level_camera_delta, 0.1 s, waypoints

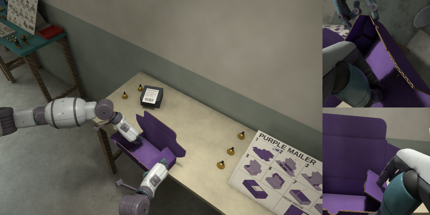R 5 929 459, 1 76 64, 76 -42 49, 46, tips 21 12 154, 21 102 155, 9 54 90. L -95 986 634, 34 91 22, -74 11 67, 0, tips 20 -47 152, 25 -64 155, 9 -56 78. Base. Camera 1809, 2 75 66, 100 -3 0

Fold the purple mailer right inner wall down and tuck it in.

R502511510466487498481t501507500i501496500m500500494 L500518500499500502500t504479492i504522490m500501501 B500500500
